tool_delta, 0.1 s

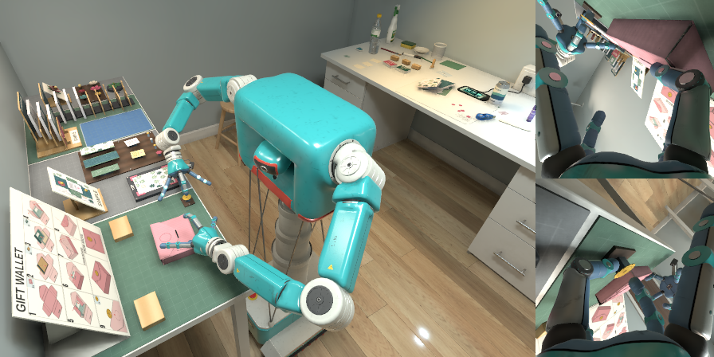R -300 850 890, 34 65 -68, 29 -76 -58, 21, tips 0 -18 122, 93 0 111, 0 16 122, -92 0 112. L -243 799 674, -71 24 67, 6 96 -29, 80, tips 0 46 124, 93 0 111, 0 -47 123, -96 0 109. Base. Camera 881, 0 66 75, 100 0 0

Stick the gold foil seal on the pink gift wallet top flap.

R499498501500500500495t500503500i503500497m500498501r496500497 L500503501500500500508t500508500i503500497m500500500r500500500 B500500500
